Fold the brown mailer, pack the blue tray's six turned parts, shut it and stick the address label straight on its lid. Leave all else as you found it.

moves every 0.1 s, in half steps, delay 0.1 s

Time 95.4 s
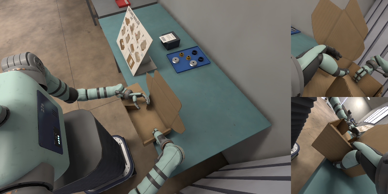C560 R511697298493598516460483590024t511527605i517562605m504565605e475659221 L492682341541504409411523461040t513486604i518434605m504433605e387670353

R499526497t502512497i500499500
R499528497t502512497m500501500
hold
Rt502512497i501500500
hold
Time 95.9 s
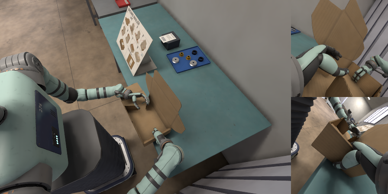C560 R511698298494599516460483590025t511526605i518562605m504567605e475659222 L492682341541504409411523461042t514487604i518433605m503432605e387670353

hold
R500528496505498504500
R500530496507498505500
R500532496506500507500
R500532496508500508500i499500500
R500534496
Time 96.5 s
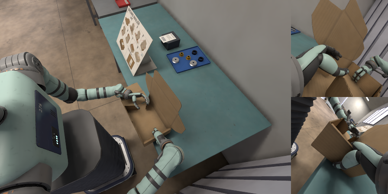C560 R511698298493598518460481590026t512526605i518562605m504567605e474659222 L492681341541504409411523461041t514486604i518433605m503432605e387670353

hold
hold
hold
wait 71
R499526497498494504500t502515496i500498500m500499500
R500518500491490501500t503524491i500492498m500496499e506498516
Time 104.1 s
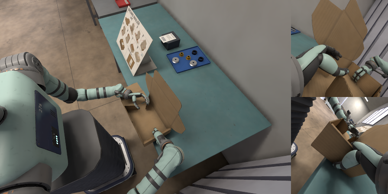C560 R511698298494598516459483589026t511526605i517562605m504566605e475659222 L492681341541504409411523461041t514486604i518433605m503432605e387670353

R502514501493492501500t505533485i500486496m500492498e504498517
Ri500485496
hold
R500498500500500500500t504531485 L500498500500500500500
hold
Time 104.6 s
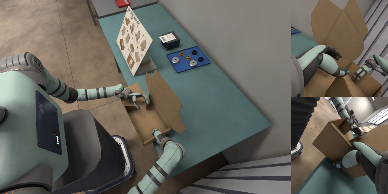C560 R512697298495599511455488589020t512529605i518561605m504562604e476658223 L492682341541504409411523461042t514487604i518433605m503432605e387670353

hold
hold
hold
R497484503496496500500 L499498497
R495472507490494498500 L500500496
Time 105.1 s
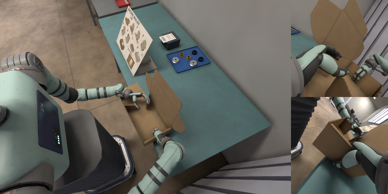C560 R512697298496599509455490588020t512529605i518561605m503562604e477657223 L493681341541504409411523461043t514488604i518433605m503432605e386670353

R495478507492496499500
R497490503493498497500 Lm500501500
R498494504493500497500
R498496504494500498500
R497498501
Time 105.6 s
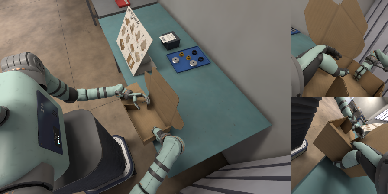C560 R512694299499600501453498588019t513530604i518561605m503562604e480656224 L493681341541504409411523461043t514488604i518433605m504431605e387670353

hold
hold
R499498497512500507500
R500498496527500514500
R502494494532500516500
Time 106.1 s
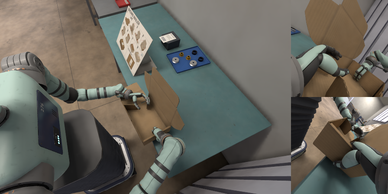C560 R512694299493599513454485587018t513529605i518559605m504561604e478657223 L493682341541504409411523461043t514488604i518433605m504432605e387670353

R501492492532500516500
R500494496523500512500t503530485
R498496499512500507500
R498494499509500504500i499488497m500499500
R498492499509500504500
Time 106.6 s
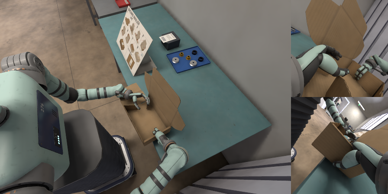C560 R512694298486596524455472585019t513528605i517558605m504560604e476658222 L493682341541504409411523461042t514488604i518433605m504433605e387670353

R498492499509498504500
hold
hold
R500494511497496497500t502525490i500492498
R500496520484492491500t500509498i500497500
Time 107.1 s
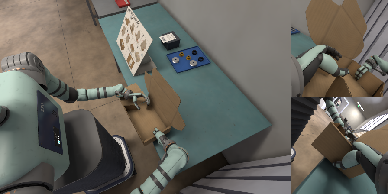C560 R512694300488597520453477585019t512529605i517559605m503561604e477657223 L493682341541504409411523461043t514488604i518433605m504432605e386670353

R498496519479492487500t500499500i500500499m500501500
R499498513478496486500t500497500i500500499m500501500
R497498507476498485500t500497500i500501500m500502500e513492516
R496498505474498485500t500498499i500502500m500503500e511492515
R495498502474500485500t500497499i500503500m500504500
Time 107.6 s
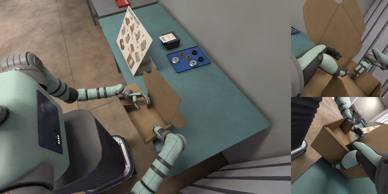C560 R512694302500600499449501586027t512523606i517562605m503563604e482654227 L493682341541504409411523461043t513488604i518433605m504432605e387670353

R497500501472500484500t501498499i500503500
R497506503472500484500
R497510503476500485500m501500500
R497506501485500489500m500499500
Ri500501500m500500501
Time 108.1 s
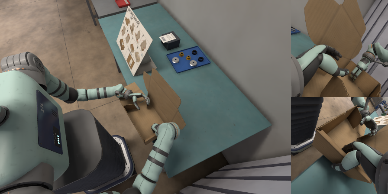C560 R513695302513597477451526583033t513520605i517565605m504566604e485651231 L493682341541504409411523461042t513488604i518433605m504433605e387670353

Rt499500500m500497501 L500498500
Rt500501500i500499501m500501501
Rt500507499i500495500m500499500
R497504501500498500500
R497504503
Rm500499500
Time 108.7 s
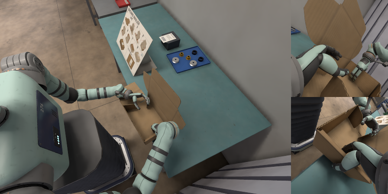C560 R513695302513597478450526583030t513523604i517564605m504565605e485651231 L493682341541504409411523461043t513488604i518433605m504433605e387670353

R497504503
R498504506m500498500
R498504506497498501500
hold
R497504501498500499500
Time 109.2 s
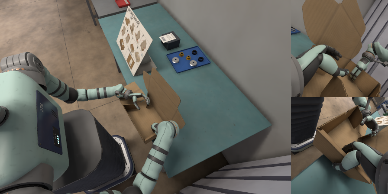C560 R512695303513597478449526582029t513523604i517564605m504565605e485651232 L493682341541504409411523461043t513488604i518433605m504432605e387670353

hold
hold
R498500499510500507500
R499496497521500513500
R501492494524500515500t500502500m500501500
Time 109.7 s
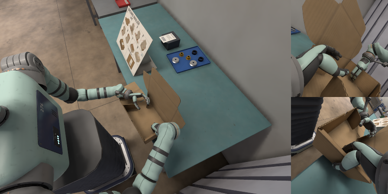C560 R512695303508599486448517584027t513524604i517563605m504564605e484652230 L493682341541504409411523461043t513488604i518433605m504432605e387670353

R502490494526500515500
R500492496519500512500t500505499i500495500m500498500
R499496497508500506500t501506498i500494499
R498498499504500502500t501508498i500493499m500497499
R498496499504500502500t501509498i500493499m500497500
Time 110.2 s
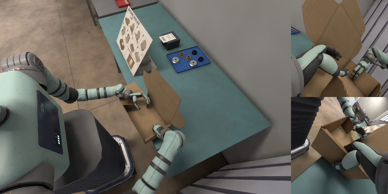C560 R512694303500600500448500585023t513526604i517560605m504562605e483653228 L493682341541504409411523461043t513488604i518433605m504432605e387670353

Rt500509498i500494499
Rt500510497i500494499m500497500
Rt500512496i500493498m500497499
Rt501513496i500492498m500497499
Rt501514496i500491498m500497499
R496498500500502500500t501515495i500491498m500497499
